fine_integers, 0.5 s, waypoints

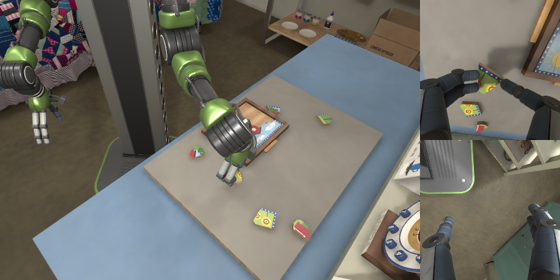R 237 -196 794, 24 4 -97, 96 12 24, 126, tips 0 -75 146, 12 74 147, -12 74 147. L 425 434 868, 1 -1 -100, -82 57 -1, 32, tips 0 25 129, 12 -24 131, -12 -24 131. Base. Camera 848 351 1496, -65 1 -76, -4 100 5
23691,-19575,79410,19698,22259,2790,12610,0,-7487,14558,1152,7370,14671,-1151,7370,14671,42522,43351,86760,-14610,27791,-133,3197,0,2502,12906,1152,-2396,13098,-1152,-2415,13055,0,0,0

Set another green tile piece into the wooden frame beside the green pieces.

23692,-19593,79405,19690,22249,2797,12610,0,-7483,14560,1151,7360,14675,-1152,7360,14675,22158,45119,86615,-17169,26341,-14,1688,0,1428,12390,1151,-1498,12698,-1152,-1617,12753,-6,2,-2
